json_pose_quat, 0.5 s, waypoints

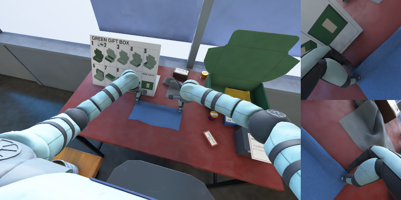R 510 -32 821, -38 0 -93, 93 1 -38, 0, tips 13 29 105, 14 46 105, 6 36 59. L 508 216 820, -37 -1 -93, -93 0 37, 2, tips 13 -30 104, 14 -50 104, 6 -38 55. Base. Head 15 52. Camera 85 20 1465, 56 16 -81, 26 -97 -1
{"right": {"position": [0.510, -0.032, 0.821], "rotation": [0.135, -0.692, -0.696, 0.136], "gripper": 0.000, "thumb": [0.013, 0.029, 0.105], "index": [0.014, 0.046, 0.105], "middle": [0.006, 0.036, 0.059]}, "left": {"position": [0.508, 0.216, 0.820], "rotation": [0.137, 0.695, -0.694, -0.131], "gripper": 0.002, "thumb": [0.013, -0.030, 0.104], "index": [0.014, -0.050, 0.104], "middle": [0.006, -0.038, 0.055]}, "base": [0.000, 0.000, 0.000], "head": [0.262, 0.909]}

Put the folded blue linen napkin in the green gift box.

{"right": {"position": [0.517, -0.032, 0.822], "rotation": [0.135, -0.692, -0.697, 0.136], "gripper": 0.015, "thumb": [0.013, 0.020, 0.105], "index": [0.012, 0.059, 0.105], "middle": [0.006, 0.037, 0.062]}, "left": {"position": [0.514, 0.215, 0.821], "gripper": 0.015, "thumb": [0.012, -0.020, 0.104], "index": [0.013, -0.058, 0.105], "middle": [0.006, -0.037, 0.063]}, "head": [0.262, 0.908]}
